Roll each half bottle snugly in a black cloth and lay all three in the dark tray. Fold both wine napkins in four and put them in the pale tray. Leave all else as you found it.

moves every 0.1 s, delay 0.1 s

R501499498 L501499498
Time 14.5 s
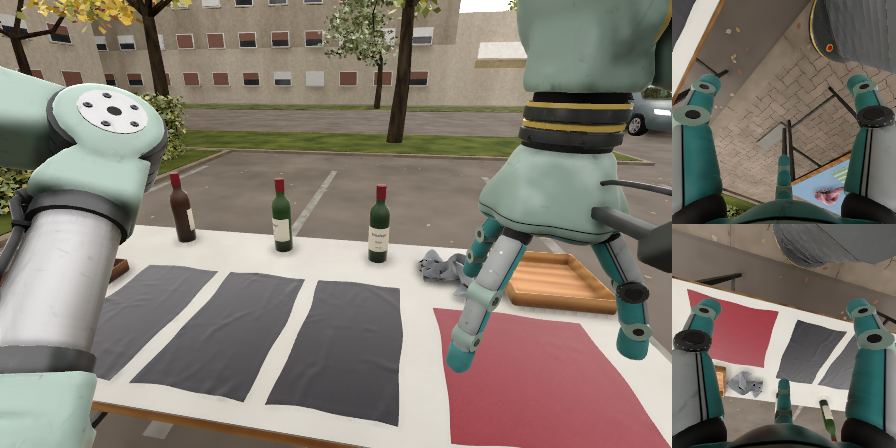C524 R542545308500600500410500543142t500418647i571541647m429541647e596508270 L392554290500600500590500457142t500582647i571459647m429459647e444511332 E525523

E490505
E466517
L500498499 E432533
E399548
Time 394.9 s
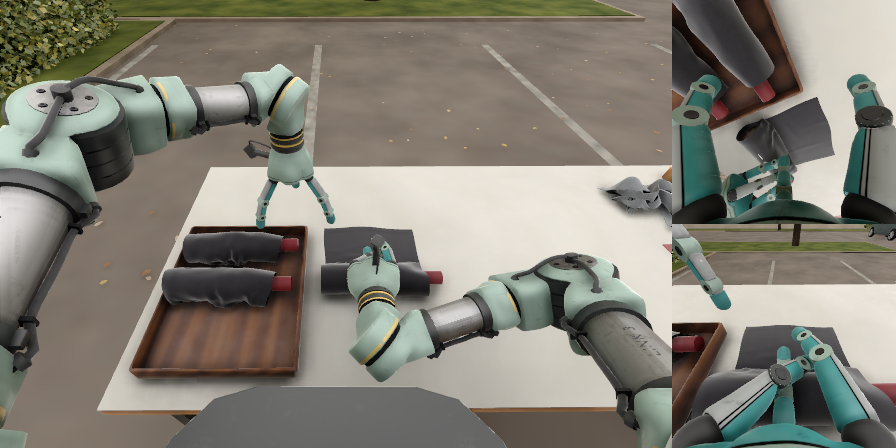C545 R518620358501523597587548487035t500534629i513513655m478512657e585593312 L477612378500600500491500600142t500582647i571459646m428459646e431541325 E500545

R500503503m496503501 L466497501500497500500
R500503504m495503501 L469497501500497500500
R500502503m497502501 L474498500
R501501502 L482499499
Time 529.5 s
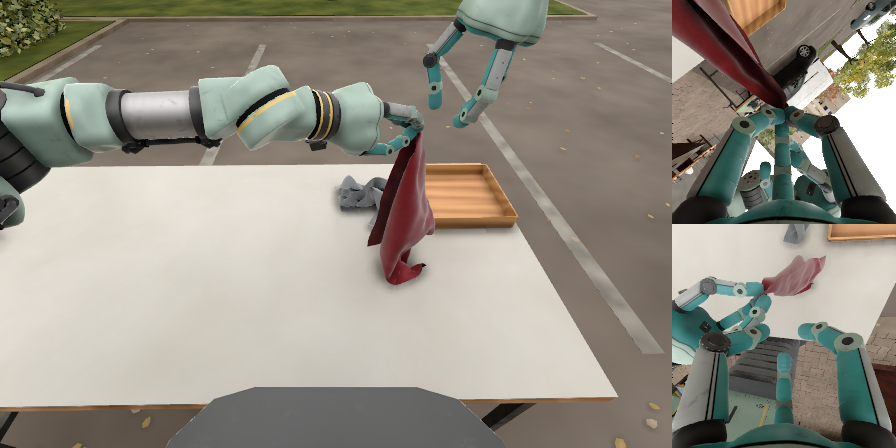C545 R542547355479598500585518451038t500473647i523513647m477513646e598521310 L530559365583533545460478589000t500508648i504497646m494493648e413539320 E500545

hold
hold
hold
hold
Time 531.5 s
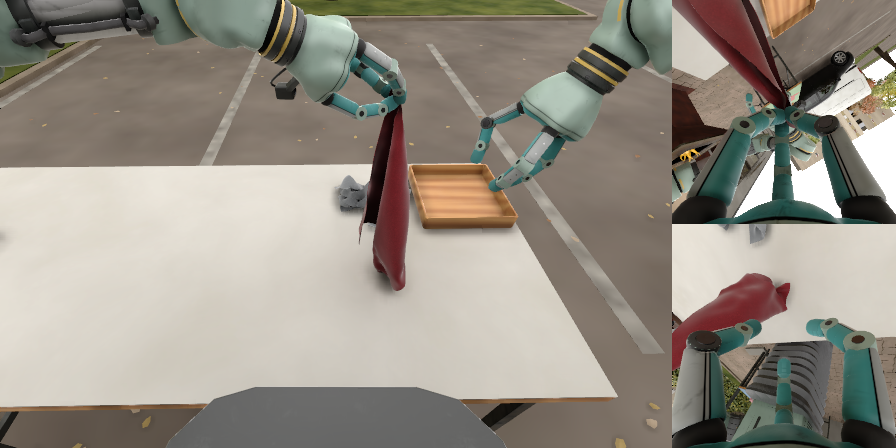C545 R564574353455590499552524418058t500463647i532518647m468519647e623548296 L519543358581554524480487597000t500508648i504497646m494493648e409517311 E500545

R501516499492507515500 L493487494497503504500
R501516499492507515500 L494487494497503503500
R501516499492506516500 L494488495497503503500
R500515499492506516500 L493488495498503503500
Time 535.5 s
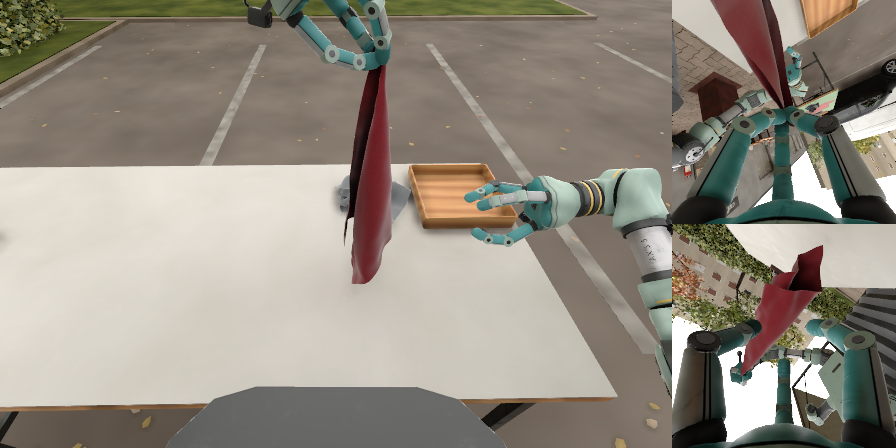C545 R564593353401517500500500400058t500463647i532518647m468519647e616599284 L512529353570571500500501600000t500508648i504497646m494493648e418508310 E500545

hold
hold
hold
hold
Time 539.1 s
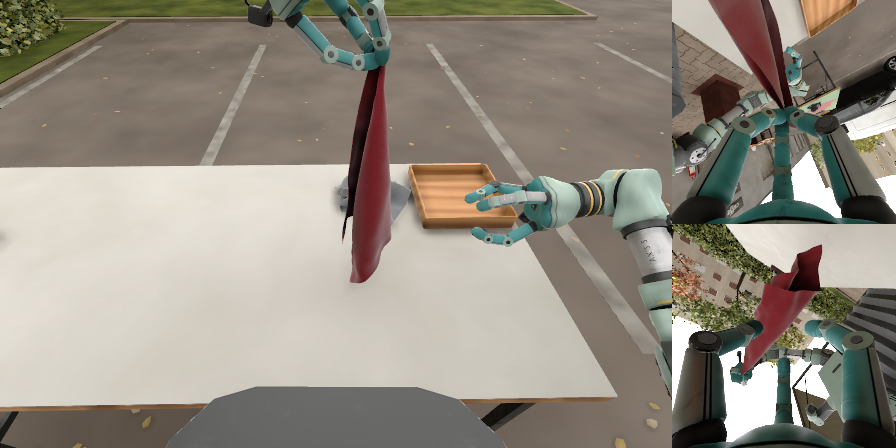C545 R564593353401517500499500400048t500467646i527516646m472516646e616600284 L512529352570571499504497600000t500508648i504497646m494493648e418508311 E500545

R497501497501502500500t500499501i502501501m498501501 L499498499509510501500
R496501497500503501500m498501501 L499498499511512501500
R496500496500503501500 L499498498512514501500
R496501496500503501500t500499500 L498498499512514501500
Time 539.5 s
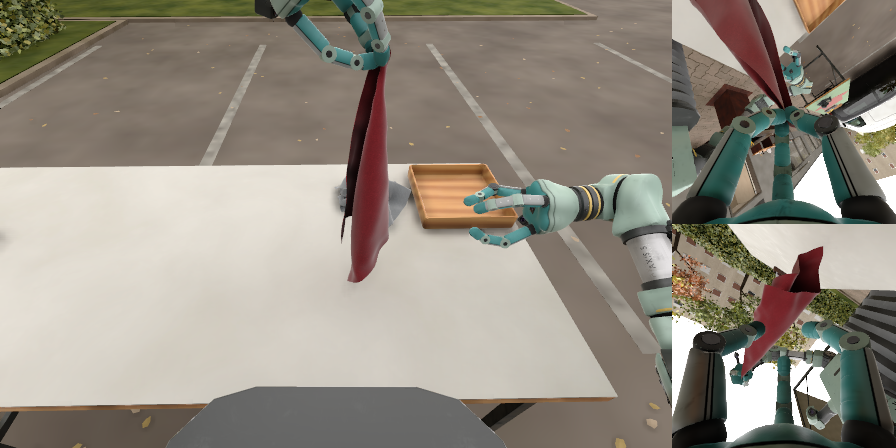C545 R563594352401516504496500400050t500466647i528516647m471517647e616602281 L512529352569572498518485597000t500508648i504497646m494494648e419509311 E500545

R496500496501503501500 L498497499512514501500
R495501496500503501500 L499498498512514502500
R495501496 L499498498512514502500
R496501496500502501500 L499498498512514501500
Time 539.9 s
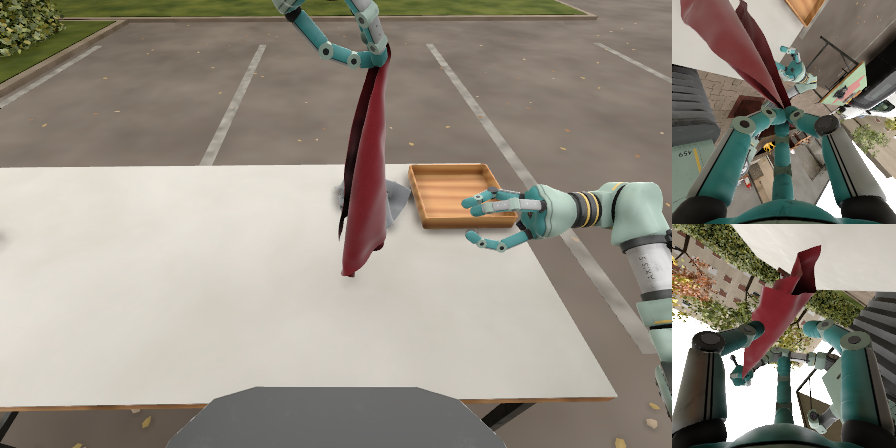C545 R562595351401515507493500400051t500466647i529517647m471517647e616605279 L512529352567574497535471589000t500508648i504497646m494494648e421508312 E500545

R496501496500503501500 L499497499512514501500
R496501496500503501500 L499498499512514501500
R496501496500503501500 L499498499512514501500
R496500496501503501500 L498498498512514501500
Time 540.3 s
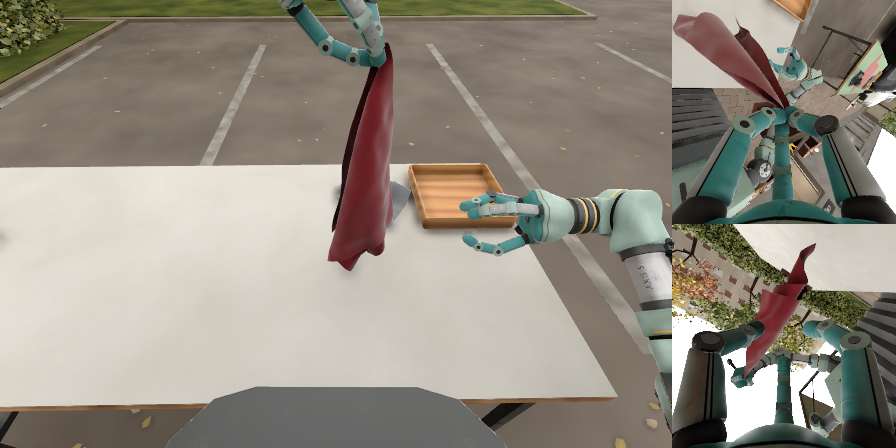C545 R561596350402514511489500401051t500466647i529517647m471517647e615607276 L512529353566575496551459576000t500508648i504497646m494494648e422508312 E500545

R496501496 L498498498512514501500
R496500496501503501500 L499498498512514502500
R496501497 L499498498512514502500
R495501496500503501500 L499497498512514501500
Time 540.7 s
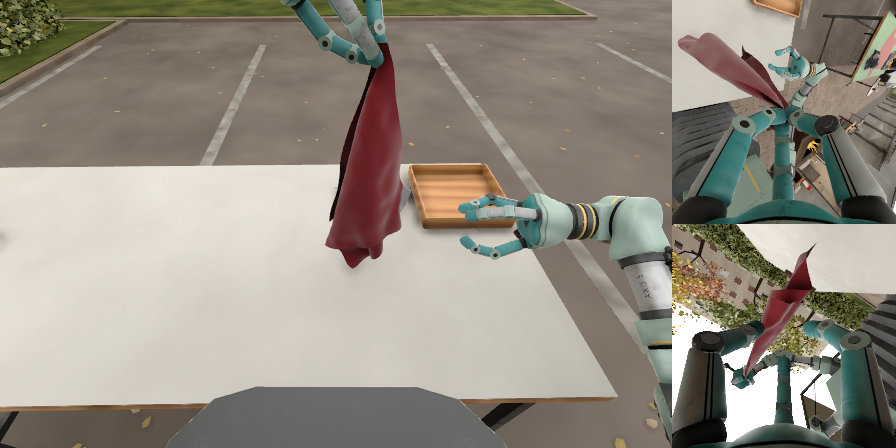C545 R560597349402513514486501401051t500466647i529517647m471517647e615610273 L512528353563577496564450559000t500509648i504498646m494494648e424508312 E500545

R496501496500503501500 L499497499512514501500
R496501496 L498498499512514501500
R496501496500503500500 L498498498512514501500
R495501497500503500500 L499498498512514501500
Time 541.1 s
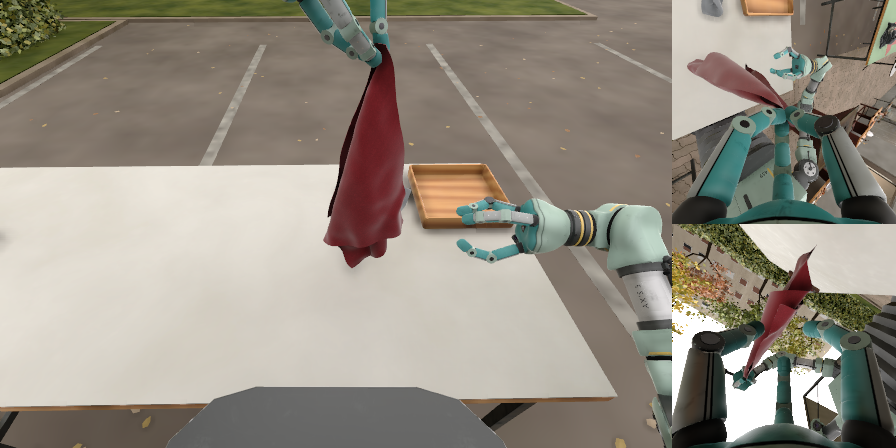C545 R558597349402512517483501402051t500466647i529517647m471517647e614612271 L512528353562579497573444539000t500509648i504498646m495494648e425507312 E500545

R495501496500503501500 L499497498512514501500
R496500496501502501500 L499497498512514502500
R496501496501503501500 L499498498512514502500
R496501496500503501500 L499498498512514501500
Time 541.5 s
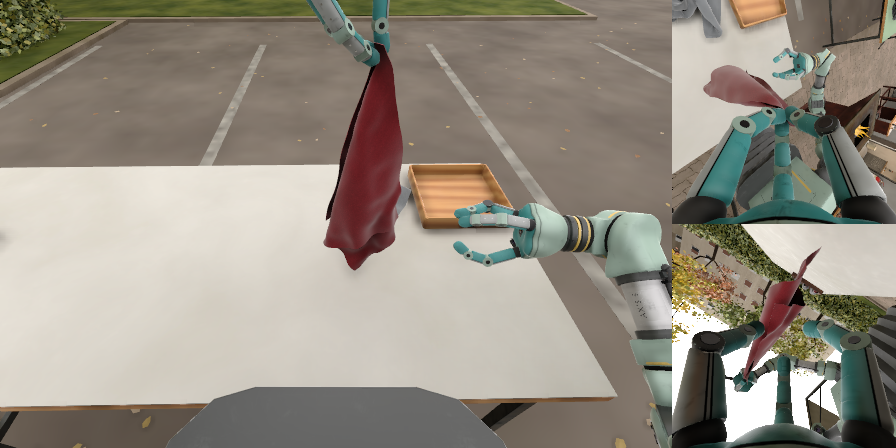C545 R557598348403511521479501402051t500466647i529517647m471517647e613614268 L512527353560580498579441516000t500509648i504498646m495494648e426506312 E500545

R496501496500503501500 L499498499512514501500
R496501496500502501500 L498498499511513501500
R496501497500502501500 L498498498510512501500
R496500497500502501500 L499498498509510501500
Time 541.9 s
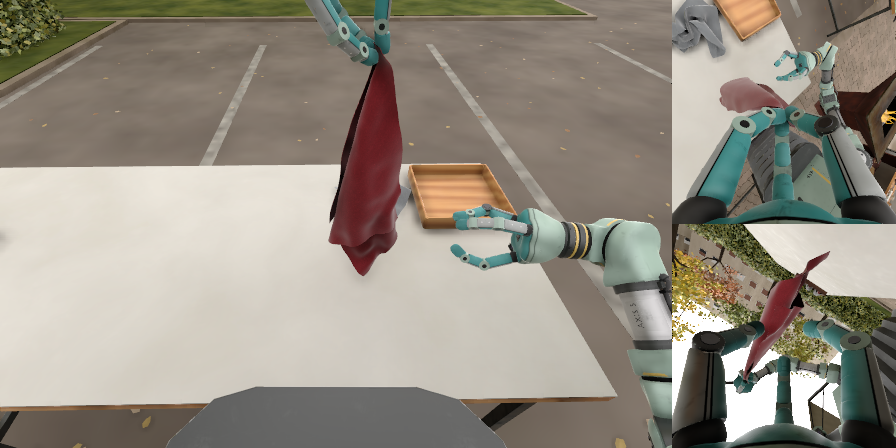C545 R556599347403509524476500403051t500466647i529517647m471517647e612617266 L512527353558581499581442494000t500509648i504498646m495494648e426506312 E500545

L499498498507508501500
R498499498500501500500 L499498498505506501500
hold
hold
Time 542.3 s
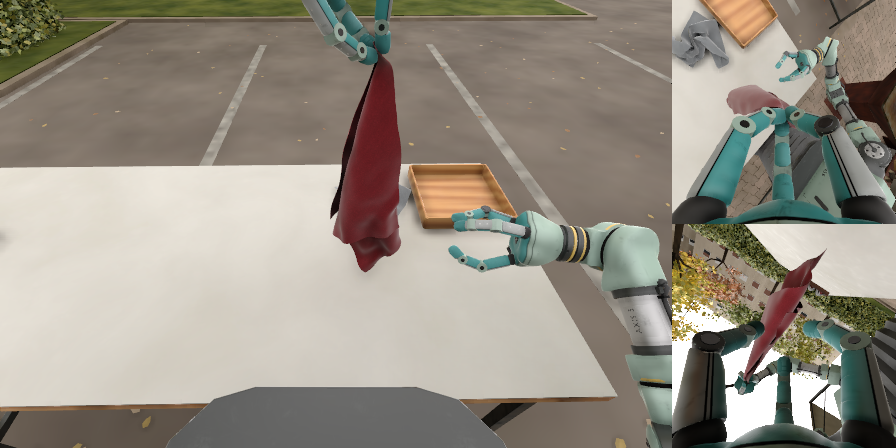C545 R556599347404509525474500403051t500466647i529517647m471517647e612617265 L512527353557582500581443483000t500509648i504498646m495494648e427506312 E500545

hold
hold
hold
hold
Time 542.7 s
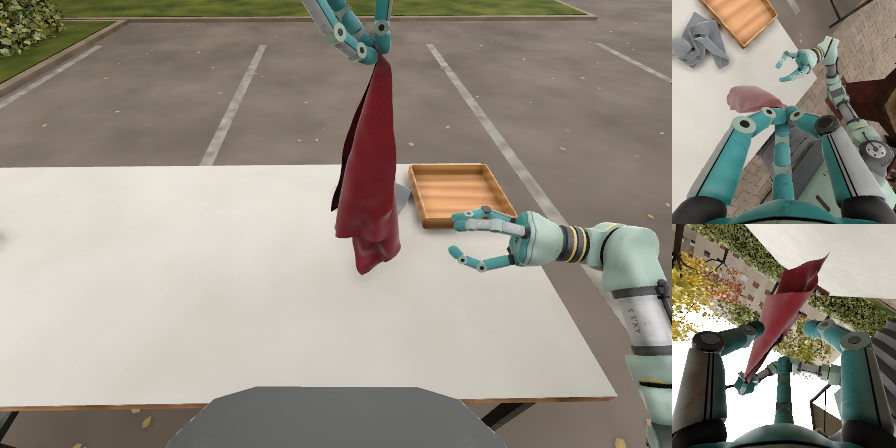C545 R556599347404509525474500403051t500466647i529517647m471517647e612617265 L512527353557582500581443483000t500509648i504498646m495494648e427506312 E500545

hold
hold
hold
hold
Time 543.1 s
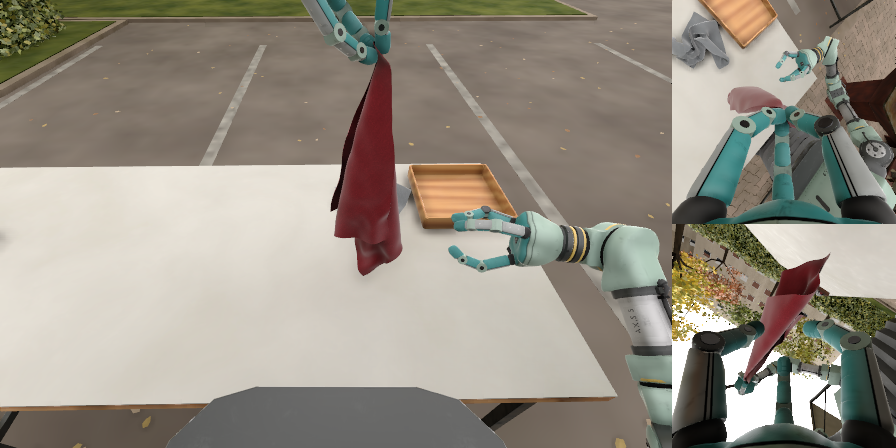C545 R556599347404509525474500403051t500466647i529517647m471517647e611617265 L512527353557582500581443483000t500509648i504498646m495494648e427506312 E500545

hold
hold
hold
hold
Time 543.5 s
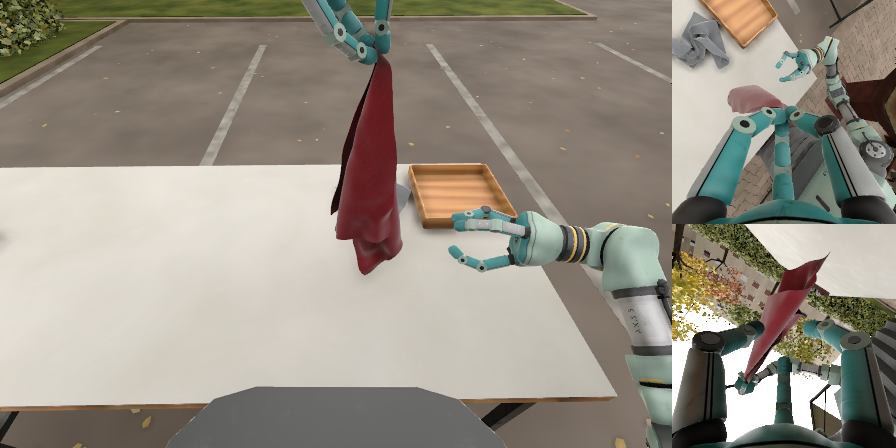C545 R556599347404509525474500403051t500466647i529517647m471517647e611617265 L512527353557582500581443483000t500509648i504498646m495494648e427506312 E500545

hold
hold
hold
hold
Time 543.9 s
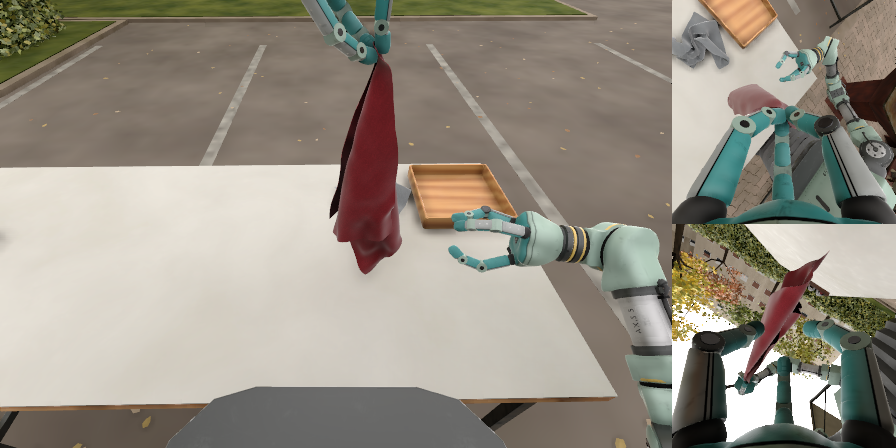C545 R556599347404509525474500403051t500466647i529517647m471517647e612617265 L512527353557582500581443483000t500509648i504498646m495494648e427506312 E500545

hold
hold
hold
hold
hold
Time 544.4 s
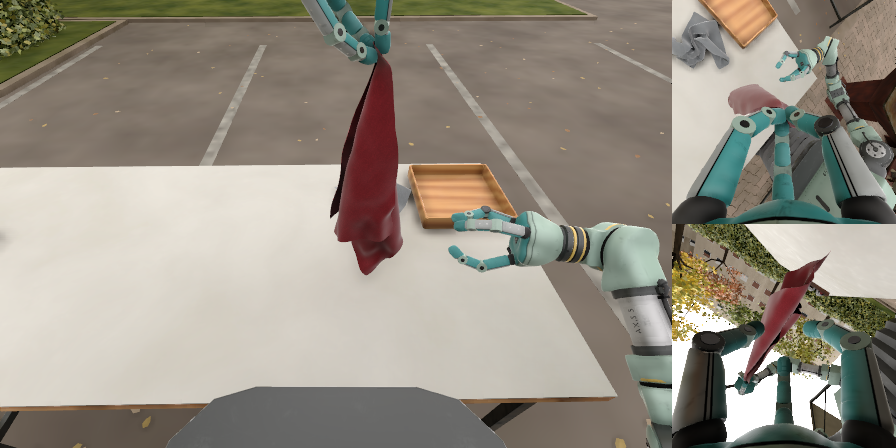C545 R556599347404509525474500403051t500466647i529517647m471517647e612617265 L512527353557582500581443483000t500509648i504498646m495494648e427506312 E500545

hold
hold
hold
hold
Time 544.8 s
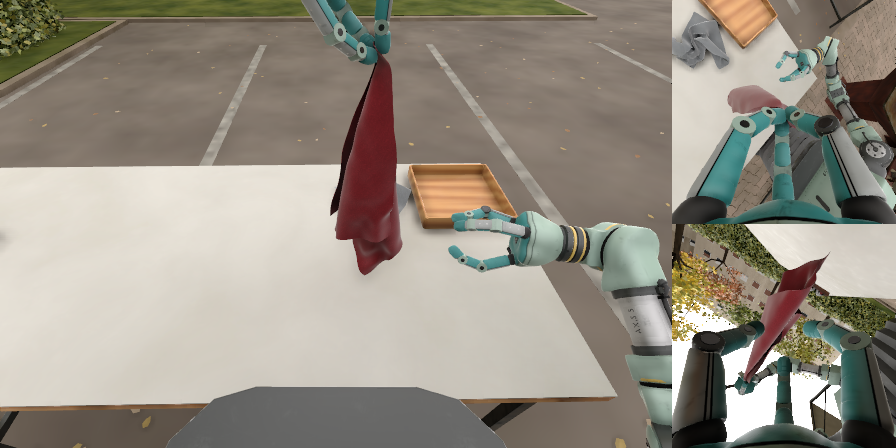C545 R556599347404509525474500403051t500466647i529517647m471517647e612617265 L512527353557582500581443483000t500509648i504498646m495494648e427506312 E500545

hold
hold
hold
hold
hold
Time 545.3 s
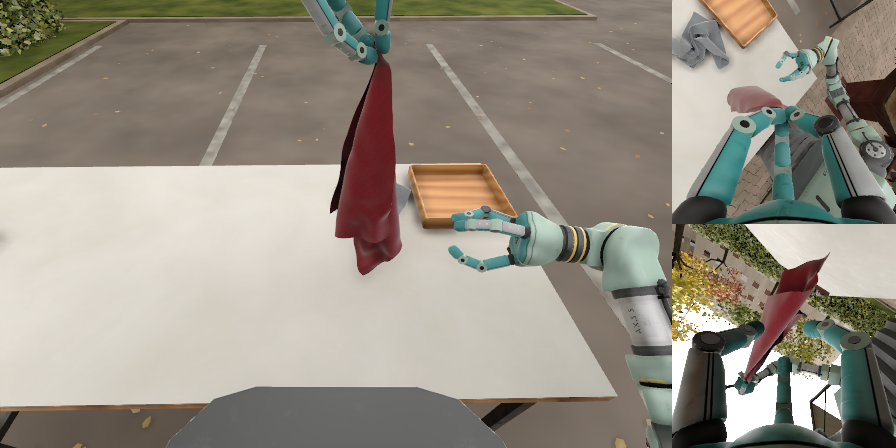C545 R556599347404509525474500403051t500466647i529517647m471517647e612617265 L512527353557582500581443483000t500509648i504498646m495494648e427506312 E500545

hold
hold
hold
hold
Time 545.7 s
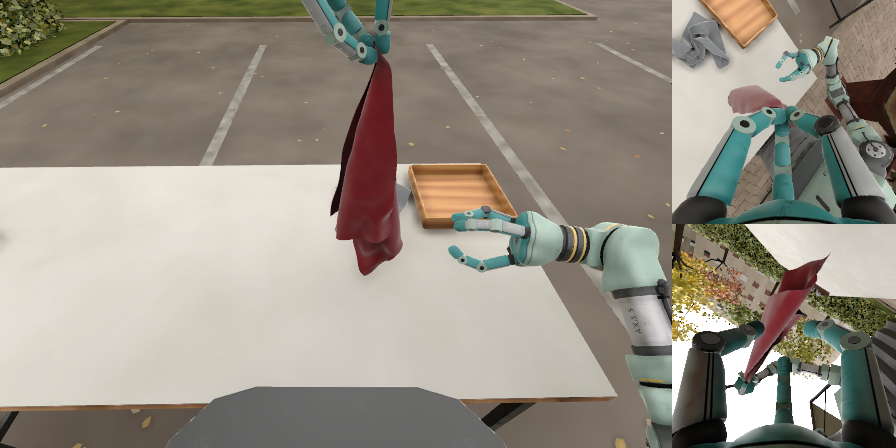C545 R556599347404509525474500403051t500466647i529517647m471517647e612617265 L512527353557582500581443483000t500509648i504498646m495494648e427506312 E500545

hold
hold
hold
hold
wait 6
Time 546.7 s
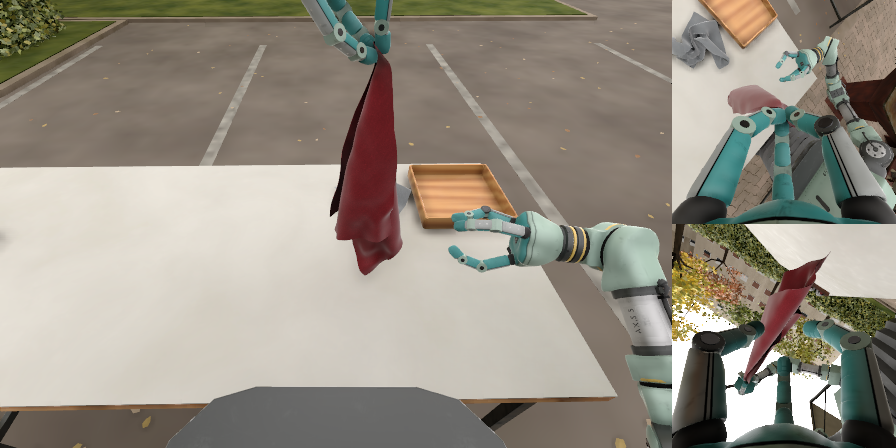C545 R556599347404509525474500403051t500466647i529517647m471517647e612617265 L512527353557582500581443483000t500509648i504498646m495494648e427506312 E500545

hold
hold
hold
hold
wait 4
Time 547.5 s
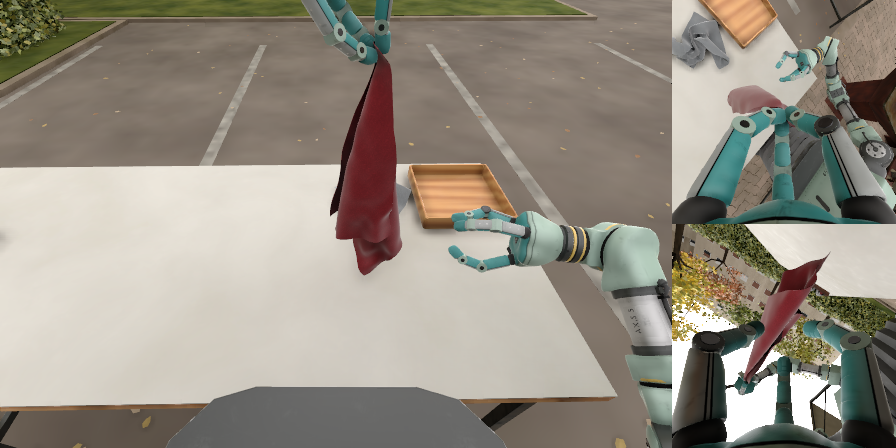C545 R556599347404509525474500403051t500466647i529517647m471517647e612617265 L512527353557582500581443483000t500509648i504498646m495494648e427506312 E500545

hold
hold
hold
hold
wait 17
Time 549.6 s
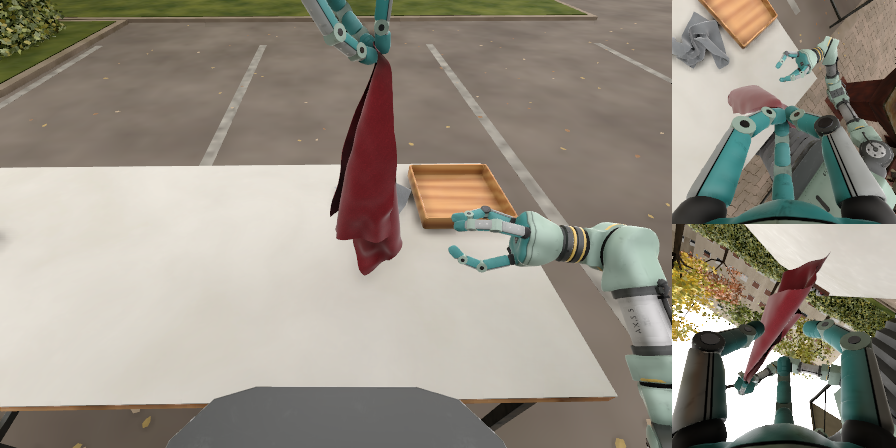C545 R556599347404509525474500403051t500466647i529517647m471517647e612617265 L512527353557582500581443483000t500509648i504498646m495494648e427506312 E500545

hold
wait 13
R498499498 L498499499501499500500
R498499498500501500500 L498499499501497500500
L497499499500494499500
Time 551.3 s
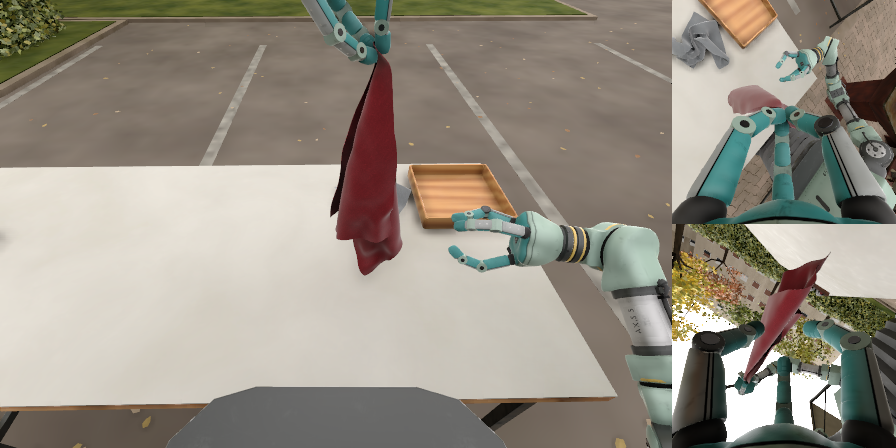C545 R555600347404509525474500403051t500466647i529517647m471517647e611618265 L512527353557582501581444484000t500509648i504498646m495494648e426506312 E500545

R498498498500502500500 L497499498500492499500
R497498497 L497499498500490500500
R496499497500502500500 L497499498500488500500
R497499497500502500500 L497499499500487500500
